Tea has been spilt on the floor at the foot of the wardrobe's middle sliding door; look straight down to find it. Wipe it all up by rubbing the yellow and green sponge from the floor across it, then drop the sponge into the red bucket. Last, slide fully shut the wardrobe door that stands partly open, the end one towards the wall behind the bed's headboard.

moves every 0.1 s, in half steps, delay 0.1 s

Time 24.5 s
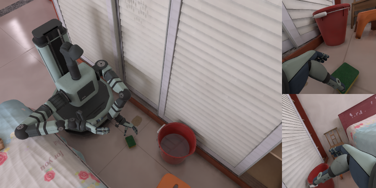C555 R445817417588516545547484413080t513490603i518589604m503590605r489590602e323814403 L479934451511579439401504487081t513510603i518411604m503410605r489410602e470845487

L500546463492496494500
L501544479495498497500
L499538490
L501528496
L500514500
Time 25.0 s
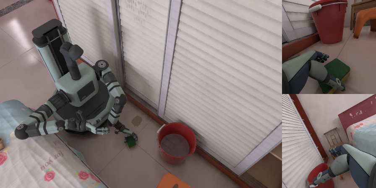C555 R445817417588516545547484413080t513490603i518589604m503590605r489590602e323814403 L479946443515575436402506484081t513510603i518411604m503410605r489410602e464855486

hold
hold
Lt500497501i500503501m500503500r500504500
Lt500494501i500507501m500507500r500507500
Lt500490501i500510501m500510500r500510500
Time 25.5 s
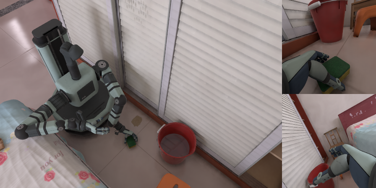C555 R445817417588516545547484413080t513490603i518589604m503590605r489590602e323814403 L479947443515575436401506484081t513509604i518412605m503412605r490412602e464855486

Lt500489500i500510500m500511500r500510500
Lt500489500i500510500m500511500r500511500
Lt500489500i500510500m500511500r500511500
Lt500488500i500512500m500511500r500511500
Lt500495500i500501500m500501500r500504500
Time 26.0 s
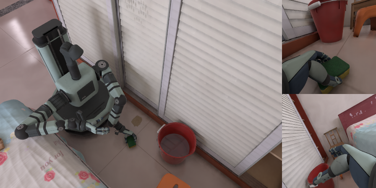C555 R445817417588516545547484413080t513490603i518589604m503590605r489590602e323814403 L479947443515575436401506484056t513496604i518427606m503427605r490428602e464855486

Lt500488500i500504500m500502500r500503500
Lt501482498i500507499m500504499r500503500
Lt501480498i500510499
Lt501482497i500510499m500506499r500504500
Lt500484497i499510499m500507499r500506500
